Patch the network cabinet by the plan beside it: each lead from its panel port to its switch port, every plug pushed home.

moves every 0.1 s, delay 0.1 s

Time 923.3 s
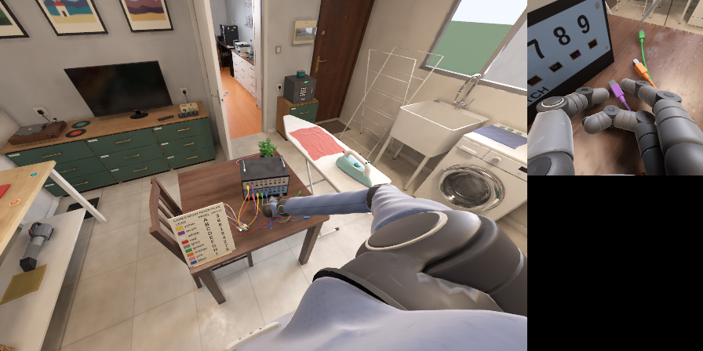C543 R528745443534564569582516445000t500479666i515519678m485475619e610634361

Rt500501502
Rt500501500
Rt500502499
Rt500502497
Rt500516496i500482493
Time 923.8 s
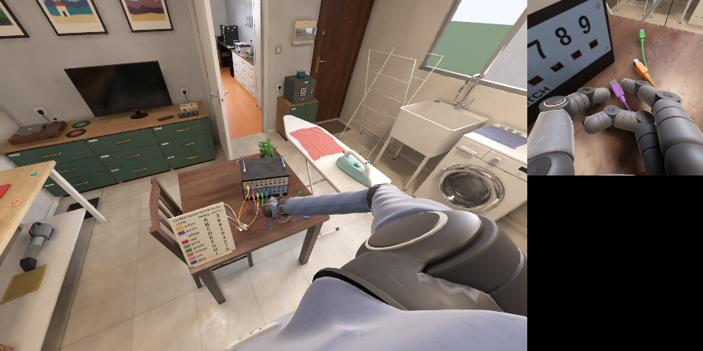C543 R528745443534564569582516445000t500480666i515518678m485475619e610634361

Rt500518496
Rt500516497
Rt500517495i500487494
Rt500517494
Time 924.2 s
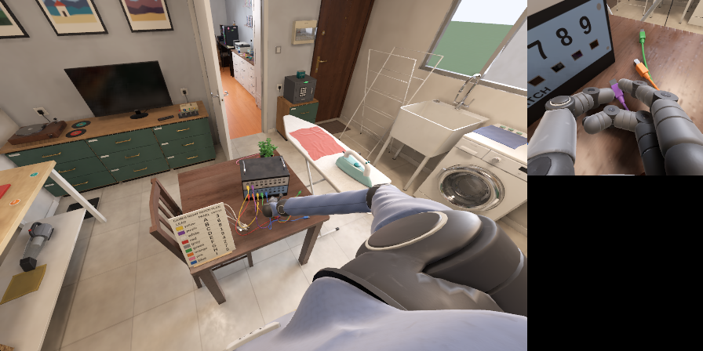C543 R527744443534564569582516445000t500488666i515514677m485475619e610634361

Rt500516493
Rt500513493
Rt500508495
Rt500503496
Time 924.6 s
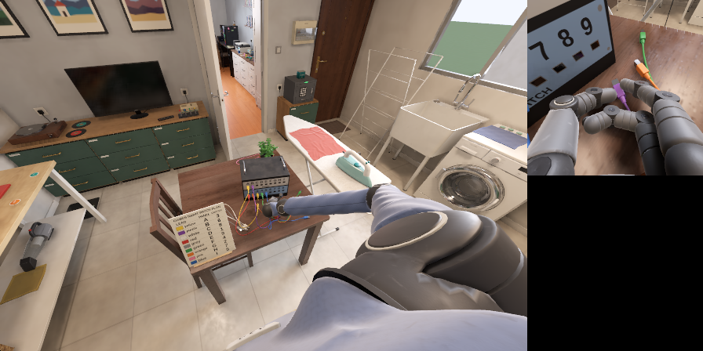C543 R527744443534564569582517445000t500491667i515517678m485475619e610634361

Rt500499497
Rt500497498
Rt500499497
Rt500502497
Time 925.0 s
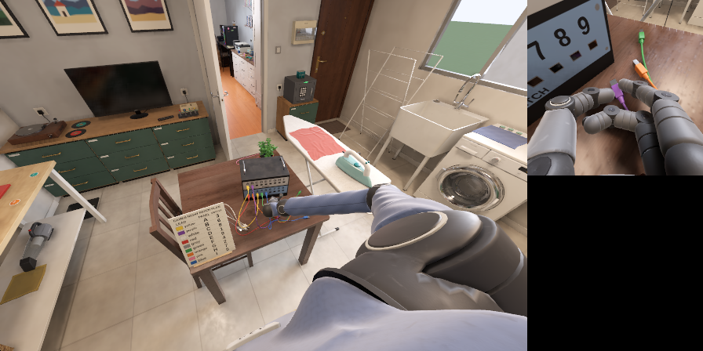C543 R528745443534564569582516445000t500486665i515513676m485475619e610634361

Rt500506496
Rt500510496
Rt500514496
Rt500516496
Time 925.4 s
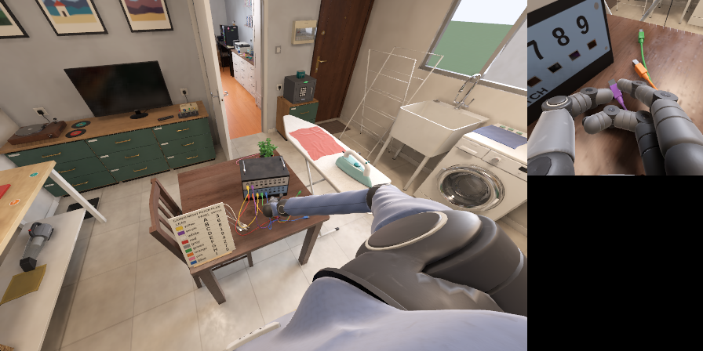C543 R528745443534564569582516445000t500486664i515512676m485475619e610634361

Rt500516496
R501499498t500517496
R501498498t500515494
R502496499t500513493
